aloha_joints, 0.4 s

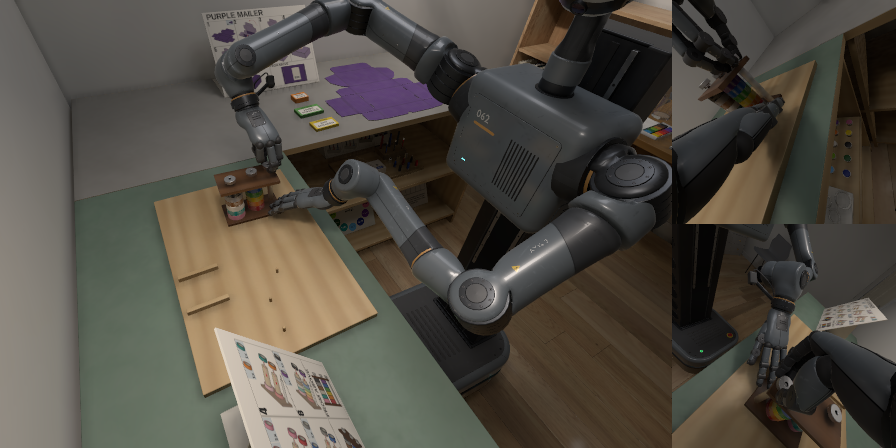R joints 97 87 -102 92 146 -76 -89, 513 -325 139, -1 0 -100, -17 99 0, 16, tips 9 30 123, 25 60 125, 6 64 124, -14 43 56. L joints 58 14 -77 101 26 -66 56, 447 -218 6, 4 -4 -100, -70 71 -5, 28, tips 58 -103 74, 33 -143 96, 6 -153 101, -22 -144 97. Torso joints 572. Base. Camera 707 388 660, -34 -62 -71, -90 44 5
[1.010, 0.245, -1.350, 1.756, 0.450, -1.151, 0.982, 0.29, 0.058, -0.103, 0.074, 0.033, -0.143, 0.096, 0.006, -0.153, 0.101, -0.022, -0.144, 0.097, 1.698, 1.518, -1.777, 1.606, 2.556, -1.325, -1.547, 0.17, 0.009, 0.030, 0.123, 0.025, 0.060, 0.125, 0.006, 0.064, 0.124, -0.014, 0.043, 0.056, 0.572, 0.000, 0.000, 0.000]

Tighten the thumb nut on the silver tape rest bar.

[1.023, 0.229, -1.350, 1.721, 0.519, -1.160, 0.950, 0.13, 0.059, -0.103, 0.074, 0.033, -0.144, 0.096, 0.005, -0.136, 0.116, -0.022, -0.144, 0.097, 1.693, 1.513, -1.774, 1.599, 2.556, -1.299, -1.533, 0.01, 0.020, 0.061, 0.110, 0.023, 0.043, 0.118, 0.006, 0.046, 0.118, -0.013, 0.043, 0.057, 0.571, 0.000, 0.000, 0.000]
